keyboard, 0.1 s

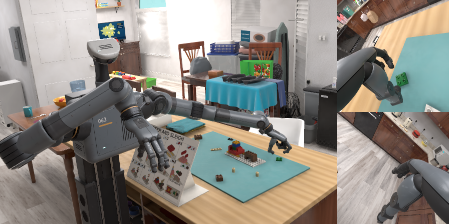R -86 453 977, 0 100 0, 63 0 -78, 96, tips 17 -13 122, 29 106 123, 6 107 125, -18 107 121. L 530 814 1719, 0 100 0, -99 -1 13, 27, tips 17 -15 115, 26 -74 109, 6 -44 74, -13 -40 66. Base. Camera 862, -2 30 95, 100 8 0

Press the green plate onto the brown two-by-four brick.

L> f3 x1 thumb 0 1 2
